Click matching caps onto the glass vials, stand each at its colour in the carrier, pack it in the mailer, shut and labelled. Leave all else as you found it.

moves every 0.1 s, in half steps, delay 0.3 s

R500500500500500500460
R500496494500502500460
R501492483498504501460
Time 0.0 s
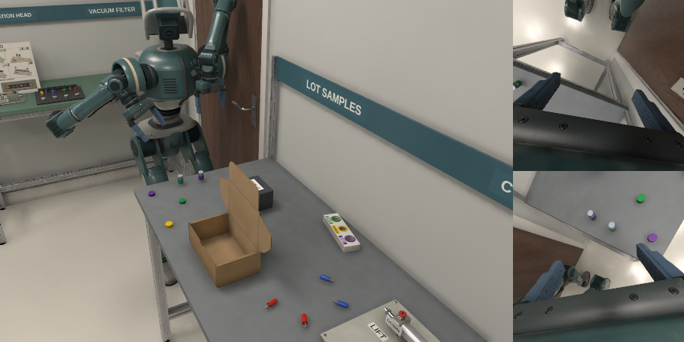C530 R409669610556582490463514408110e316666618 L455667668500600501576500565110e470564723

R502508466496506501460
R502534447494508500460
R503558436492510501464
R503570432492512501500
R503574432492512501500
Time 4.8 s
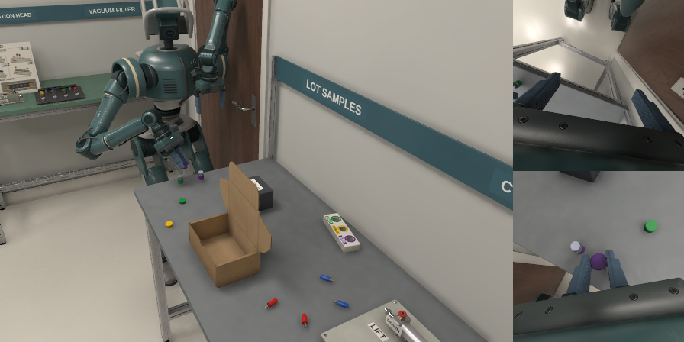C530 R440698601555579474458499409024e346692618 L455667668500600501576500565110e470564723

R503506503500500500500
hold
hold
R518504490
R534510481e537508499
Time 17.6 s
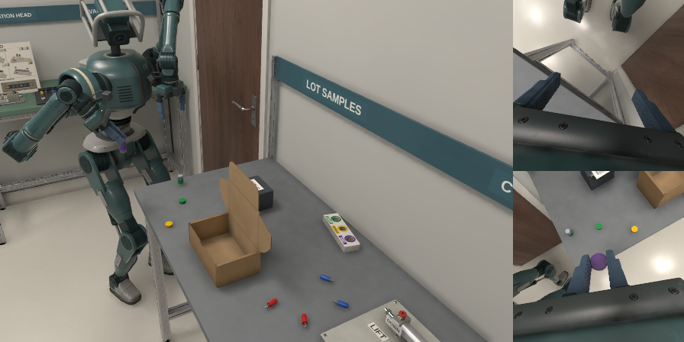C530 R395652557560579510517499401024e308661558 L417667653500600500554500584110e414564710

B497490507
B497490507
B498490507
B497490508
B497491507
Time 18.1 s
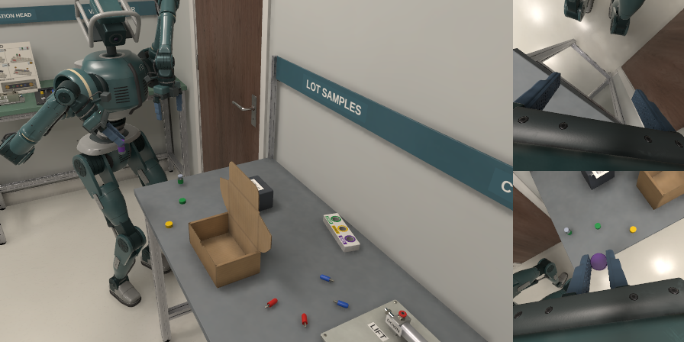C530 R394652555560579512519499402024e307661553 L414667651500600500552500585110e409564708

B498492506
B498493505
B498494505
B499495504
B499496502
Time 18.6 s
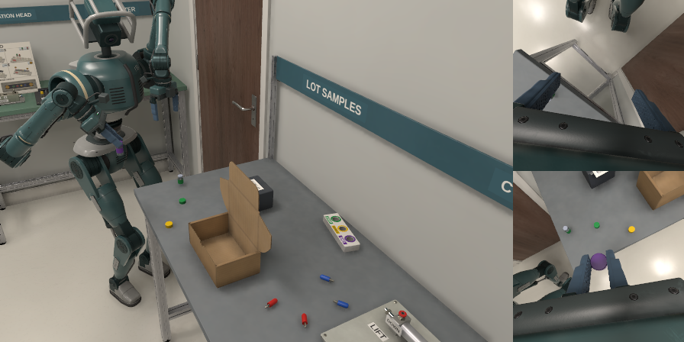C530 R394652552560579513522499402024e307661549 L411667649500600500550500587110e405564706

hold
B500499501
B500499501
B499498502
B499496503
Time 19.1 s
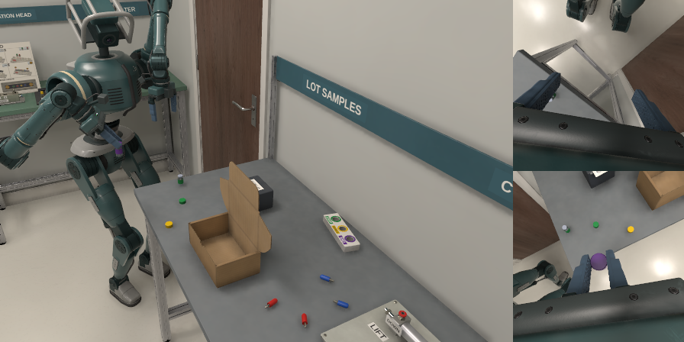C530 R393653551560579514523500403024e306661548 L409667648500600501549500587110e404564705

B499494504
B498493505
B497492506
B497491506
B498491507
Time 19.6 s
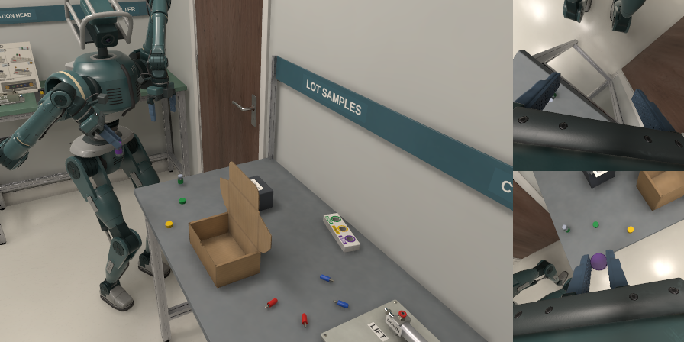C530 R394652550559579514524499403024e306661545 L408667648499600500548500588110e402564704

B498490507
B497490508
B497490507
B497490507
B497491507
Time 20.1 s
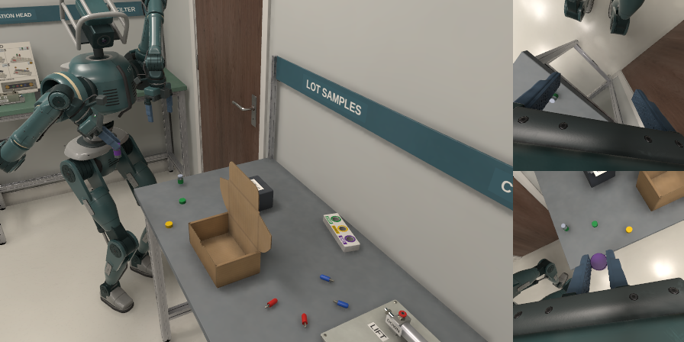C530 R393652548559579516526499404024e306661541 L406667646499600500546500589110e397564702

B498492507
B498492505
B498493504
B498495504
B499496503
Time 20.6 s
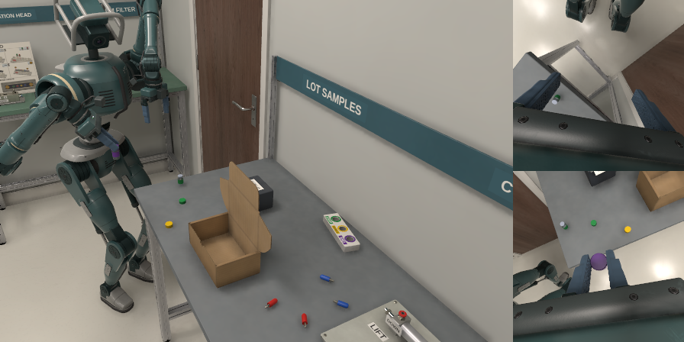C530 R393652546559579517529499404024e306661536 L403667644499600500543500590110e393564700

hold
B500499501
hold
B499498502
B499496503
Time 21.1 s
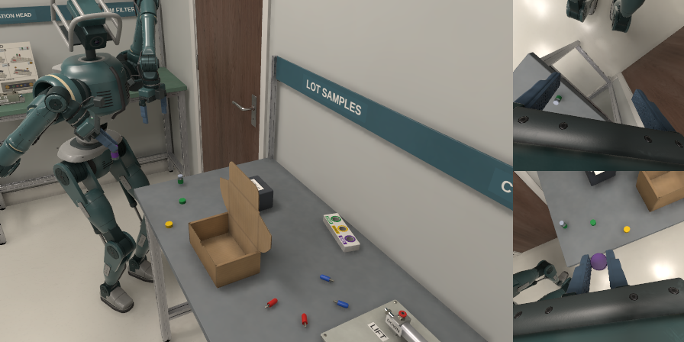C530 R392653544558579518530500405024e306661535 L401667642499600500543500591110e391564699

B499494504
B498493504
B498492505
B497492506
B497491507
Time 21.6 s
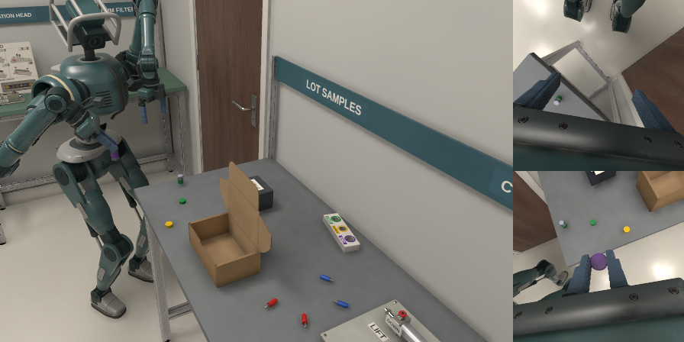C530 R392652544558579518531499405024e306661533 L400667642499600500542500591110e390564698

B497490507
B498490508
B498490508
B497490507
B497490506
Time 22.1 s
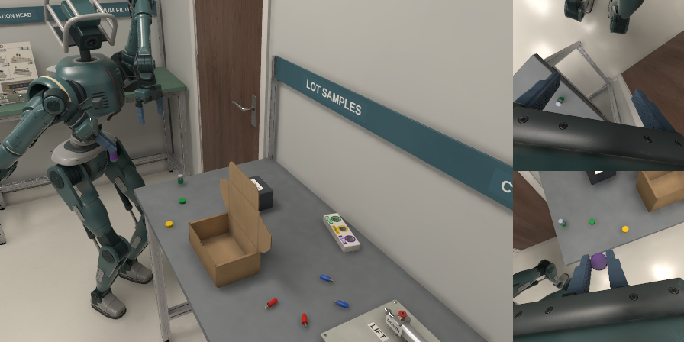C530 R392652541558579520533499406024e306661528 L397667640499600500539500592110e385564695

B497491506
B498492506
B498494506
B499495504
B499496503
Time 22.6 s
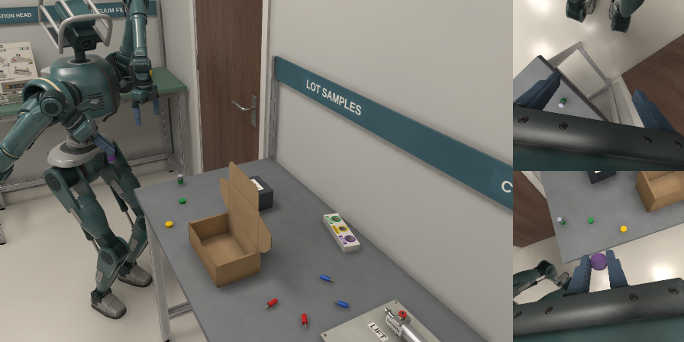C530 R391652539557579521535499406024e306661524 L395667637499600500537500593110e381564693

B499497502
hold
B499498501
B499496503
B499494504
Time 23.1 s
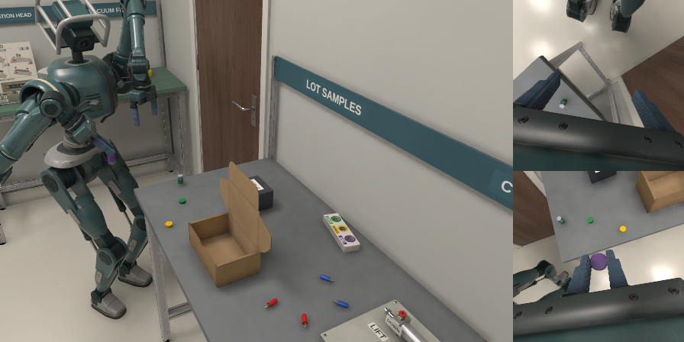C530 R392653538557579522537500407024e306661522 L393667636499600500536500593110e380564692

B499494504
hold
B499498502
hold
B499497502
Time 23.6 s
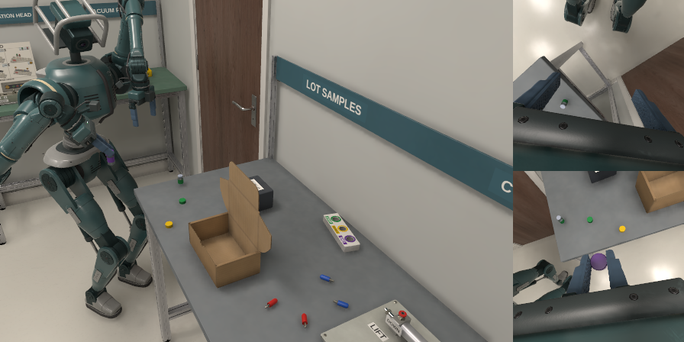C530 R391653537557579523538500407024e306661520 L392667635499600500535500594110e378564690

B499495503
B498493505
B498492506
B498491507
B498491507
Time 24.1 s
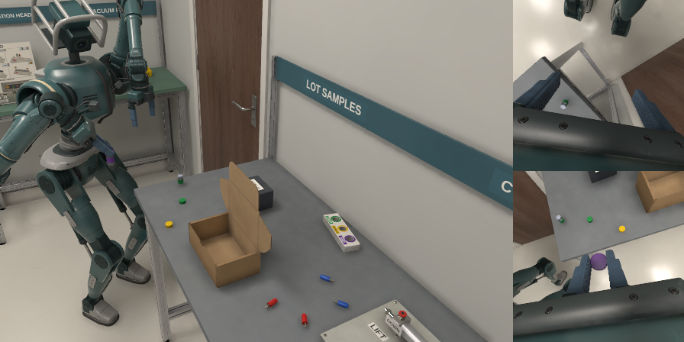C530 R391652536557579523538499408024e306661518 L391667634499600500534500594110e376564689

B498490507
B498490507
B497490507
B497490507
B498490507
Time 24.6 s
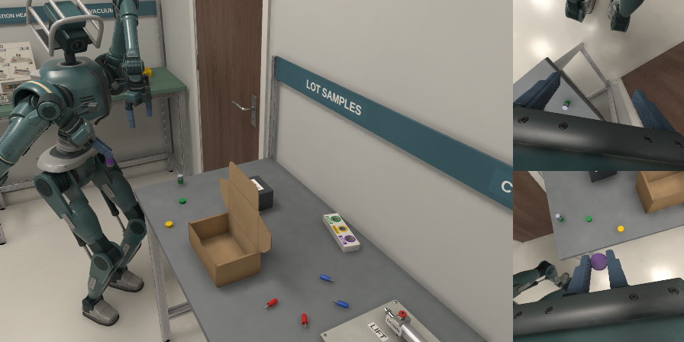C530 R392652534556579524541499409024e307661513 L389667632499600500532500595110e372564686

B498491506
B498493506
B498494505
B499495504
B499496503
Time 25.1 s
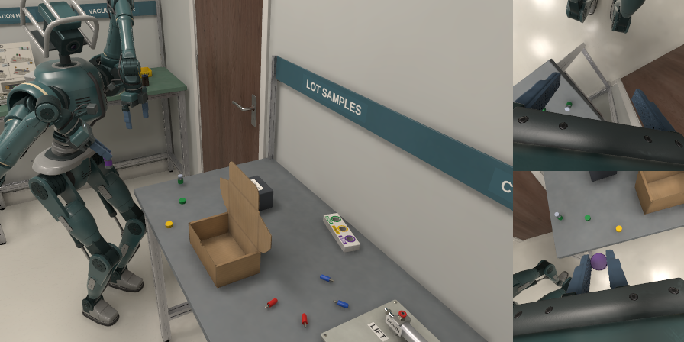C530 R392653531555579526543500410024e307661509 L387667629499600500529500596110e369564684

hold
B500499501
B500499501
B499497501
B499496502
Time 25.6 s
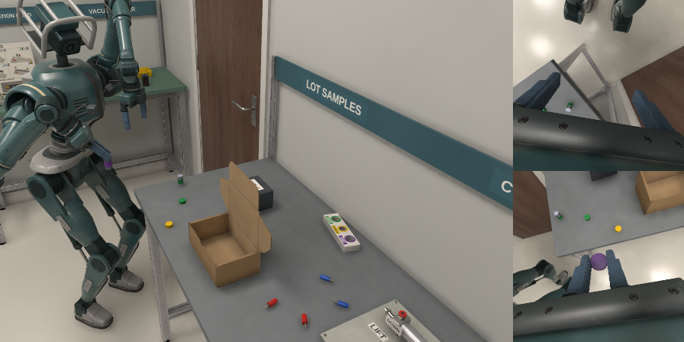C530 R392652530555579527544500410024e308661507 L385667628499600500528500596110e367564683

B499494504
B498493505
B498492506
B498492506
B498491507
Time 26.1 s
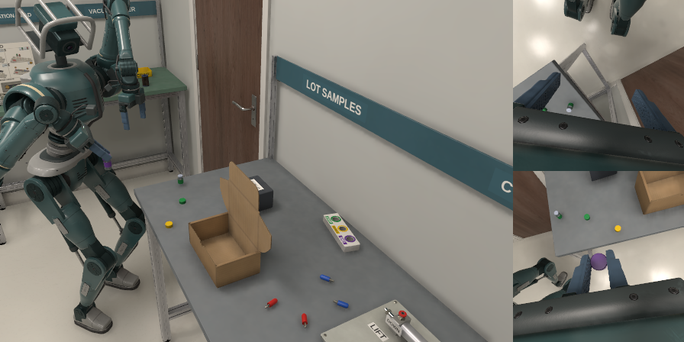C530 R392652529555579527545499411024e308661505 L385667627499600500527500596110e366564681

B497490507
B497490507
B498490507
B498490507
B498490507
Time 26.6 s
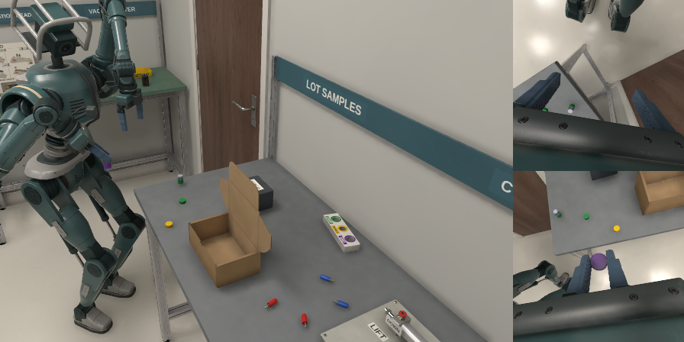C530 R392652527554579528547500412024e308661500 L382667625499600500525500597110e362564678

B498491507
B498493506
B498494505
B499495504
B499496503
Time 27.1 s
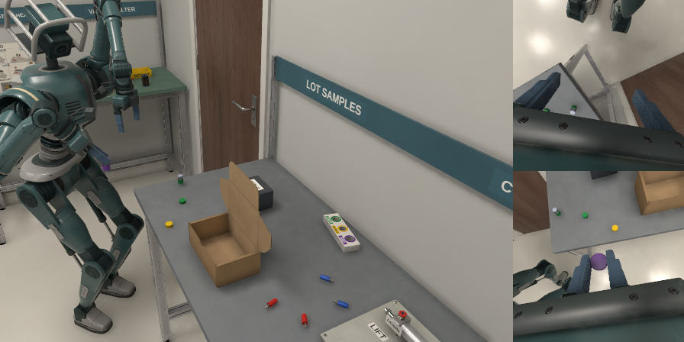C530 R392652524553579530549500413024e310661496 L380667622499600500522500597110e358564675

B499497501
hold
B500499501
B500498502
B499495504
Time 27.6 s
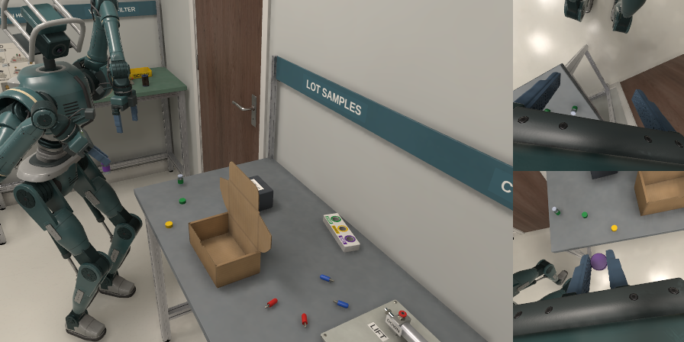C530 R392652523553579530550499414024e310661494 L379667620499600500521500598110e357564673

B498493505
B498492506
B498491506
B498490507
B497490507
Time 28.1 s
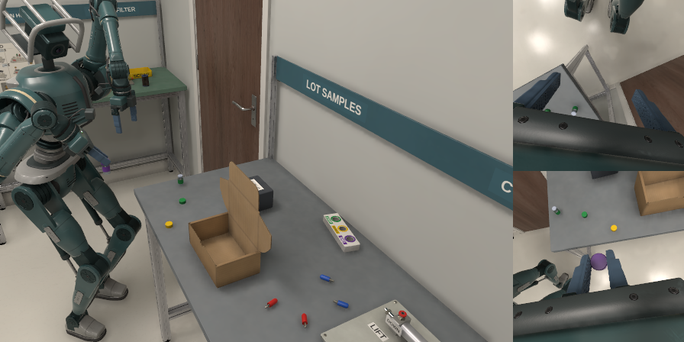C530 R392652522553579531551499414024e310661492 L378667619499600500520500598110e355564672

B497491507
B498492506
B499492505
B499493505
B499495504
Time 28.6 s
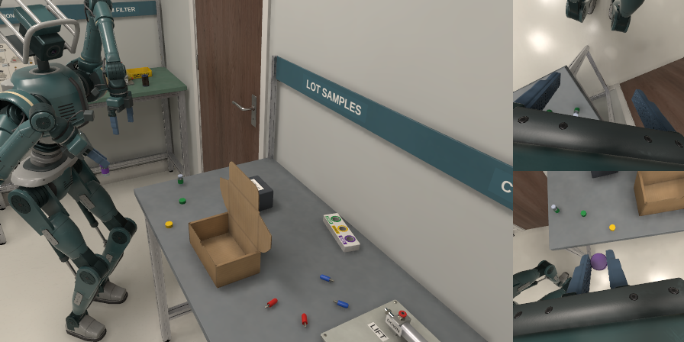C530 R393652519552579532553499415024e312661487 L376667616499600500518500598110e352564668

hold
B499499500
B499499501
B500497502
B500496503
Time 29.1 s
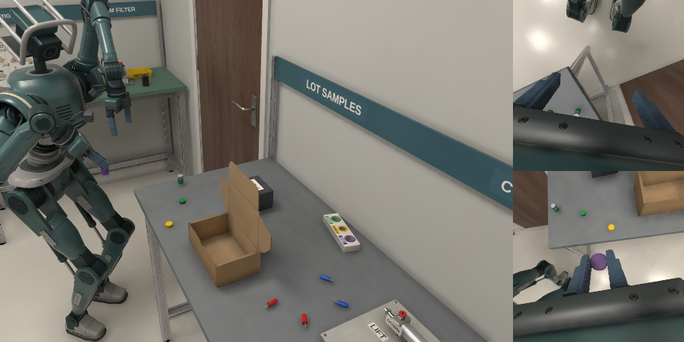C530 R393652518552579533554499416024e312661485 L375667615499600500517500599110e350564667

B500494504
B500493505
B500492506
B499491506
B499490507
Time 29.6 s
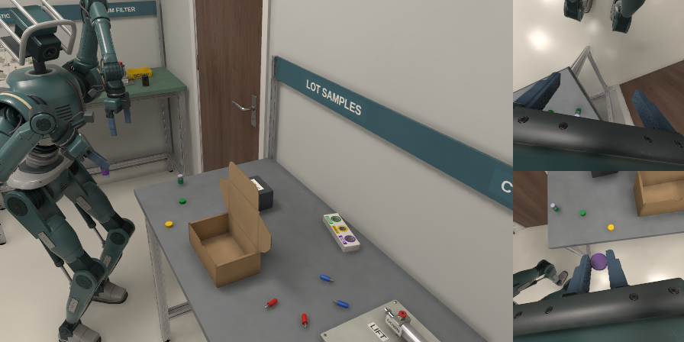C530 R394652517551579533555499417024e313661483 L375667614499600500515500599110e349564665

B499489507
B500489508
B500490507
B500491507
B499491507
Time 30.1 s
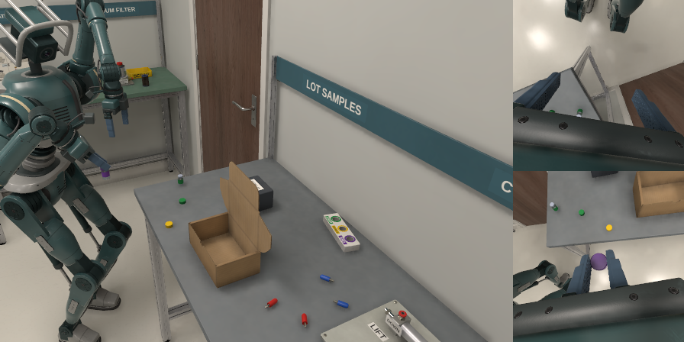C530 R395652514550579535557499418024e315661478 L374667610499600500513500599110e347564661

B499491506
B499492505
B500494504
B500495504
hold
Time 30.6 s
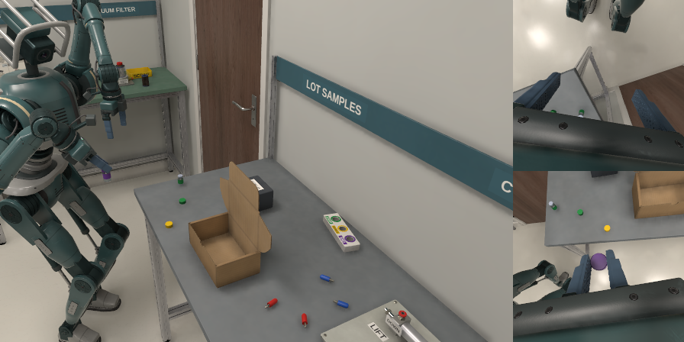C530 R396652512549579536559499420024e318661474 L373667607499600500511500599110e345564657

B500498502
hold
B500498501
B500497502
B500495503
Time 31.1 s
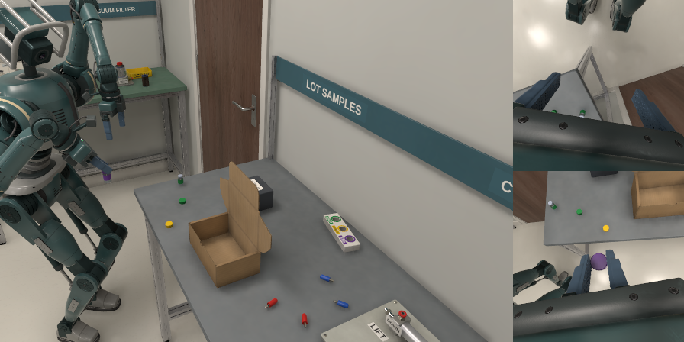C530 R397652511549579536560499420024e319661472 L372667606499600500509500600110e344564656

B499494504
B499493505
B500491506
B500490507
B499490507
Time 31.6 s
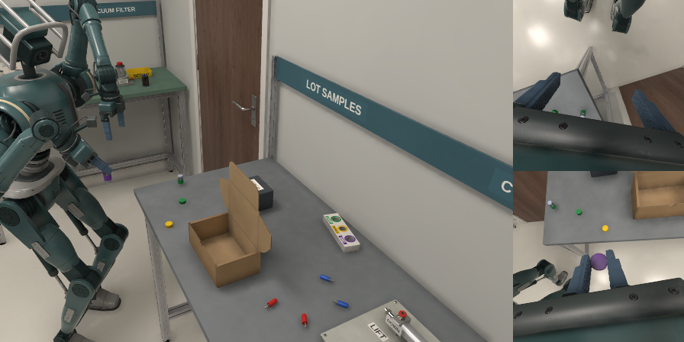C530 R398653510549579537561500421024e320661470 L372667605499600500509500600110e343564654

B499490507
B500490507
B500490508
B500490507
B499491506
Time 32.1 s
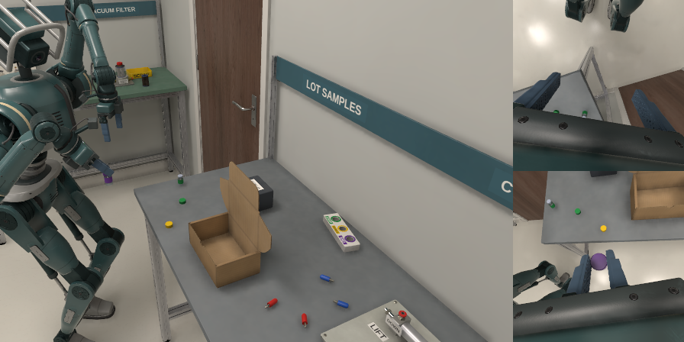C530 R399652507548579538563499422024e323661465 L371667601499600500506500600110e341564650

B499492506
B499493505
B500494504
B500496503
B500498502
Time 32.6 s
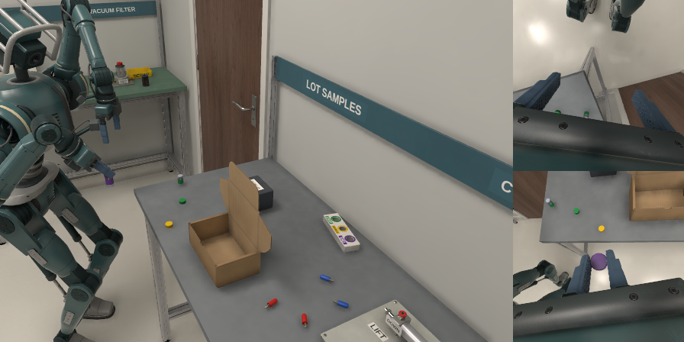C530 R401652505547579539565499424024e325661461 L370667598499600500503500600110e339564646

hold
B500499501
B500497502
B500494504
B500493505
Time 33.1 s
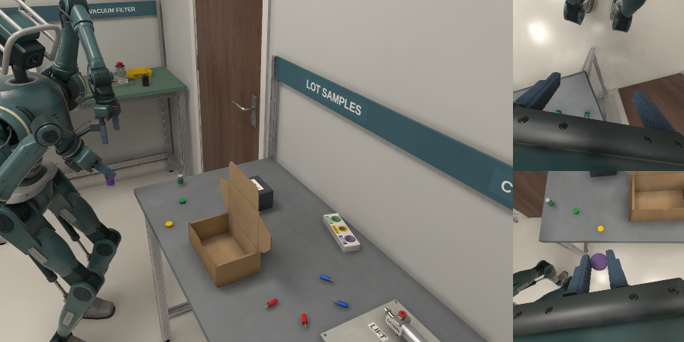C530 R401652504546579540566499424024e326661460 L370667597499600500503500600110e339564645

B500492506
B499491506
B499490507
B499489507
B500490507
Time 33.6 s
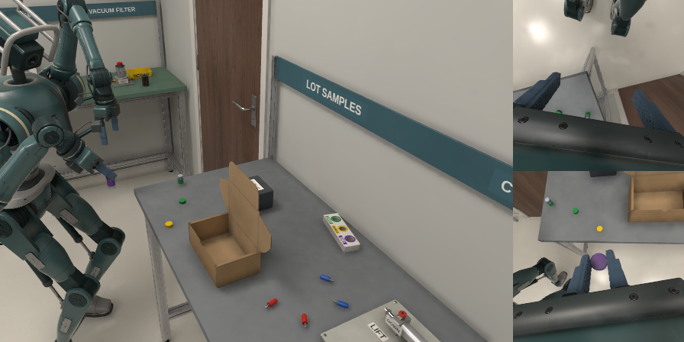C530 R403652502546579540567499426024e328661457 L370667595499600500501500600110e337564642

B500491506
B500493506
B499494505
B499496503
B500497501
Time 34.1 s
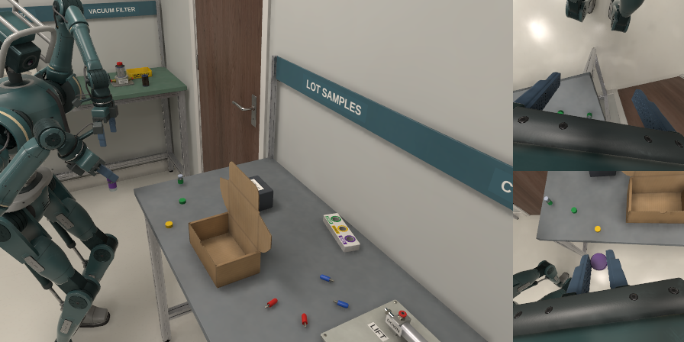C530 R404652500545579542569500427024e331661453 L370667592499600500499500600110e336564638

hold
B500499501
B500497502
B501495504
B501494505
